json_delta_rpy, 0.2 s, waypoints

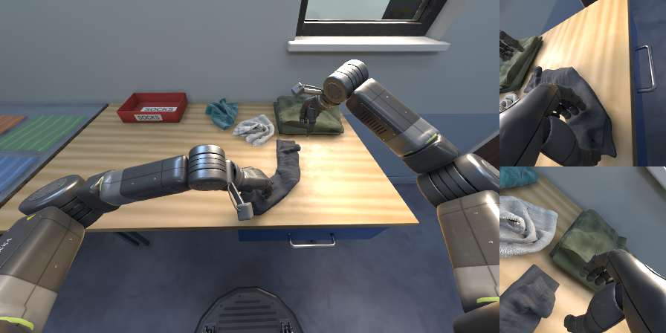R 658 -226 909, 0 0 -100, 100 -1 0, 63, tips 15 8 124, 21 86 125, 4 86 125, -12 86 122, -28 88 110. L 404 -31 833, 0 0 -100, -52 86 0, 62, tips 15 -8 124, 21 -85 125, 4 -86 125, -12 -86 122, -27 -88 109. Base. Head -2 39. Camera 158 -4 1265, 66 -3 -75, -4 -100 1

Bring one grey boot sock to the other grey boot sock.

{"right": {"position": {"x": -0.1, "y": -0.1, "z": 0.0}, "rotation": {"roll": 0.5, "pitch": -0.4, "yaw": 0.4}, "grip": 0.66, "index": {"index_x": -0.1, "index_y": 0.4, "index_z": -0.1}, "middle": {"middle_x": 0.0, "middle_y": 0.2, "middle_z": 0.0}, "ring": {"ring_x": 0.0, "ring_y": 0.2, "ring_z": 0.0}, "little": {"little_x": 0.3, "little_y": -1.0, "little_z": -0.1}}, "left": {"position": {"x": 2.1, "y": -2.7, "z": -15.1}, "rotation": {"roll": -0.1, "pitch": -0.3, "yaw": -0.5}, "grip": 0.64, "thumb": {"thumb_x": 0.0, "thumb_y": -1.5, "thumb_z": 0.0}, "index": {"index_x": 0.0, "index_y": 1.5, "index_z": 0.0}, "middle": {"middle_x": 0.0, "middle_y": 1.4, "middle_z": 0.0}, "ring": {"ring_x": 0.0, "ring_y": 1.4, "ring_z": 0.0}, "little": {"little_x": 0.0, "little_y": 1.5, "little_z": 0.0}}, "base": {"forward": 0.0, "left": -0.6, "turn_left": 0.0}, "head": {"pan": 0.1, "tilt": -0.1}}
